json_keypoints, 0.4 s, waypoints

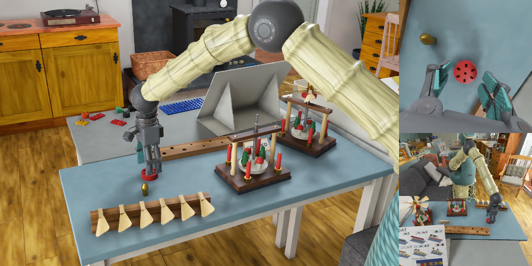R 912 -183 49, 0 -1 -100, 91 -41 0, 69. Base. Camera 126 570 705, 55 -71 -45, -79 -62 1
{"arm": {"points": [911.7, -181.9, 169.0, 871.1, -164.1, 49.0, 952.0, -201.0, 49.1]}, "base": [0.0, 0.0, 0.000]}

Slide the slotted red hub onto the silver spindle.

{"arm": {"points": [910.4, -182.9, 140.4, 870.4, -165.0, 20.1, 951.2, -201.8, 20.6]}}
